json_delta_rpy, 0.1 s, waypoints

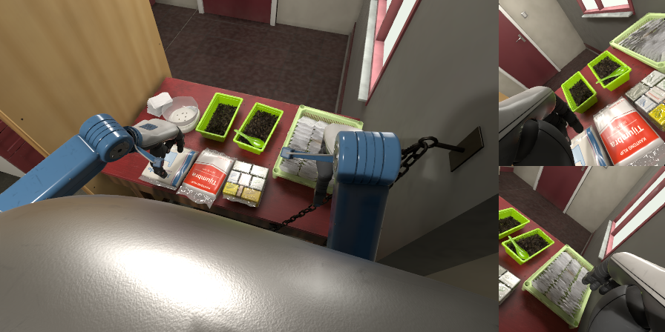R 507 -53 322, 0 0 -100, 100 0 0, 136, tips 21 -15 175, 30 148 177, 6 149 178, -18 150 173, -40 147 146. L 494 395 193, 0 0 -100, -100 7 1, 54, tips 21 -13 177, 21 -115 178, 9 -62 106, -14 -57 94, -30 -55 85. Camera 121 24 895, 51 16 -85, 30 -96 0

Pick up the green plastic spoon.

{"right": {"position": {"x": -0.3, "y": 0.4, "z": -0.2}, "rotation": {"roll": 0.2, "pitch": 0.0, "yaw": 0.0}}, "left": {"position": {"x": 22.5, "y": -4.7, "z": -6.2}, "rotation": {"roll": -0.2, "pitch": -0.5, "yaw": -1.2}, "grip": 0.34, "thumb": {"thumb_x": 0.1, "thumb_y": -6.2, "thumb_z": -1.0}, "index": {"index_x": 0.1, "index_y": 6.8, "index_z": -9.3}, "middle": {"middle_x": 0.6, "middle_y": 0.4, "middle_z": 0.1}, "ring": {"ring_x": -0.1, "ring_y": -0.1, "ring_z": 0.0}, "little": {"little_x": 0.4, "little_y": 0.0, "little_z": -0.2}}}
